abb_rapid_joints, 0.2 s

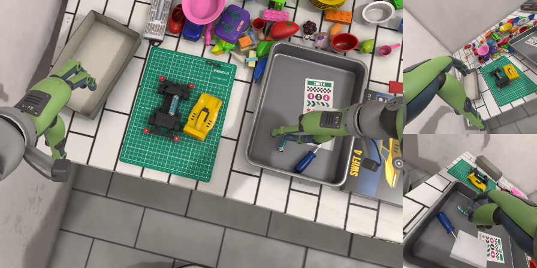R joints -4 61 -7 77 34 46 -113, 694 -106 584, 0 0 -100, 3 100 0, 0, tips 35 91 109, 29 119 143, 5 30 67. L joints 15 4 9 123 -46 18 27, 555 326 847, 0 0 -100, -100 0 0, 118, tips 15 27 141, 23 -110 144, 6 -110 144. Torso joints 268. Camera 454 86 1480, 21 5 -98, 24 -97 0
T_ROB_R: MoveAbsJ [-3.6,61.1,-7.5,77.4,33.8,45.6,-113.5], vmax, fine, tool0;
T_ROB_R: g_MoveTo 0.0;
T_ROB_R: Set_thumb [35.1,91.3,108.5];
T_ROB_R: Set_index [29.5,118.6,143.4];
T_ROB_R: Set_middle [5.3,29.7,67.4];
T_ROB_L: MoveAbsJ [14.6,4.3,9.1,123.1,-46.1,18.0,27.4], vmax, fine, tool0;
T_ROB_L: g_MoveTo 118.1;
T_ROB_L: Set_thumb [15.1,27.5,140.9];
T_ROB_L: Set_index [23.1,-110.2,143.8];
T_ROB_L: Set_middle [6.1,-110.3,143.7];
Set_torso [268.2];

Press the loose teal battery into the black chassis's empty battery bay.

T_ROB_R: MoveAbsJ [-6.5,59.6,-7.7,77.2,33.4,46.4,-110.1], vmax, fine, tool0;
T_ROB_R: Set_index [29.4,119.2,143.4];
T_ROB_R: Set_middle [5.3,29.7,67.3];
